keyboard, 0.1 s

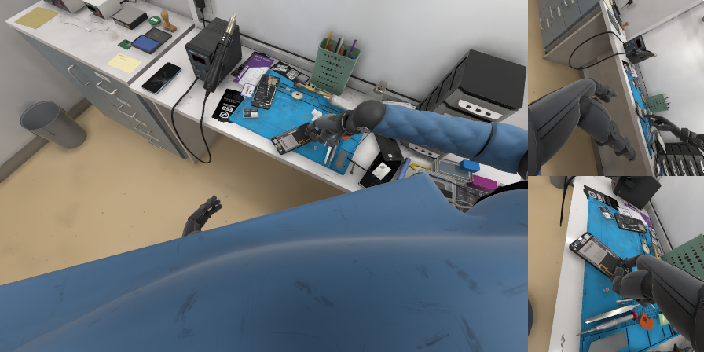R 188 589 377, 6 99 -12, -46 14 88, 0, tips 35 77 94, 30 110 121, 6 41 65, -13 37 59. L -124 583 135, 87 -8 48, 42 -37 -83, 96, tips 17 13 122, 29 -106 124, 6 -107 125, -18 -107 121. Head -15 66. Camera 1370, 0 91 40, 100 0 0

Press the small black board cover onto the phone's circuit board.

R> a2 r2 s2 i1 j1 index 0 2 0
